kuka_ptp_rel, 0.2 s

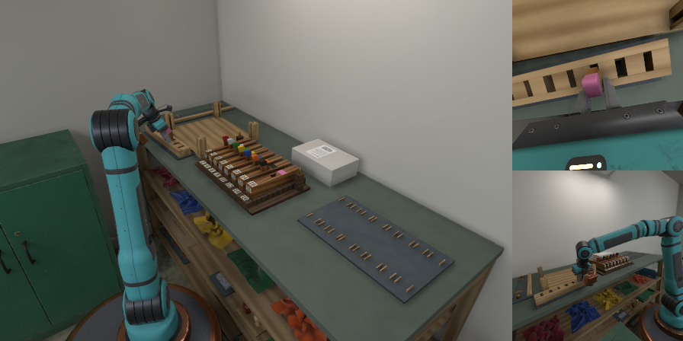R joints -68 7 97 -21 66 -111, 388 625 920, 37 4 -93, 12 -99 0, 21. Base. Camera -12 -847 1610, 45 73 -51, 85 -53 -1

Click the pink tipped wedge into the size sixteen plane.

PTP_REL {A1 -0.12, A2 -0.36, A3 -0.66, A4 -0.01, A5 0.92, A6 -0.21}
GRIP(30.8)
